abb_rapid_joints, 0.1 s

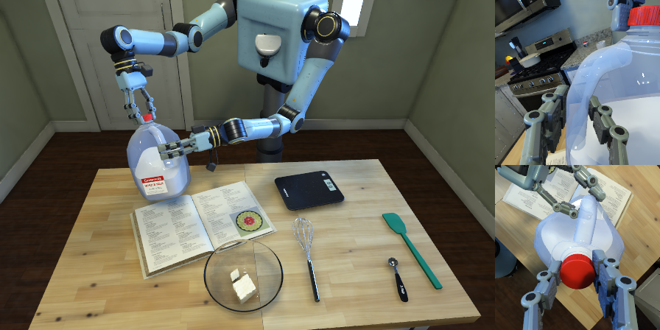R joints 77 -15 32 20 -98 102, 672 13 306, 7 41 -91, 99 10 12, 37. L joints 23 -4 88 43 -36 -68, 697 114 251, 90 -43 -7, -42 -81 -41, 22. Torso joints 583. Camera 1077 775 804, -58 -50 -64, -67 74 3
T_ROB_R: MoveAbsJ [77.3,-14.6,31.7,19.6,-98.1,101.6], vmax, fine, tool0;
T_ROB_R: g_MoveTo 36.7;
T_ROB_L: MoveAbsJ [23.2,-4.4,88.5,43.1,-35.6,-67.7], vmax, fine, tool0;
T_ROB_L: g_MoveTo 22.1;
Set_torso [583.4];

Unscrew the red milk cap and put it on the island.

T_ROB_R: MoveAbsJ [76.4,-14.6,33.6,19.7,-99.3,72.7], vmax, fine, tool0;
T_ROB_R: g_MoveTo 27.3;
T_ROB_L: MoveAbsJ [22.9,-4.5,88.9,43.3,-34.8,-66.3], vmax, fine, tool0;
T_ROB_L: g_MoveTo 0.4;
